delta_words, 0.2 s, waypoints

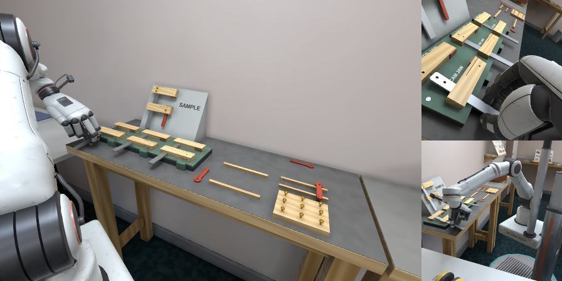R -465 366 747, 11 98 17, 90 -3 -44, 13, tips 22 49 176, 34 84 178, 9 84 178, -14 61 79, -31 60 72. Base. Camera 392, 3 42 91, 100 -6 0

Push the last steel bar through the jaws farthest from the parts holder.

R left 1 up 5 near 2 tipnear 4 ccw 1 tipleft 2 close 13t504536484i497481493m499482491r500500500l501500500 B500500500
